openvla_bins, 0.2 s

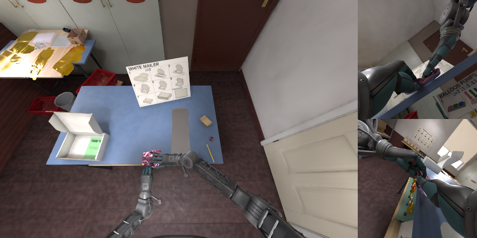R -80 291 797, -20 41 89, -97 -20 -13, 29, tips 56 104 75, 27 143 98, 5 153 102, -17 144 97. L -174 298 754, -1 -56 83, -1 83 56, 0, tips 15 -51 123, 15 -68 125, 6 -45 66, -10 -42 57. Base. Head 0 64. Camera 1593, 0 -44 -90

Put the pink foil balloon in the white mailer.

126 125 124 128 128 128 68 128 128 128 128 128 127 128 128 128 128 128 128 128 128 128 128 128 128 0 128 128 128 128 128 128 128 128 128 128 128 128 128 128 128 128 128
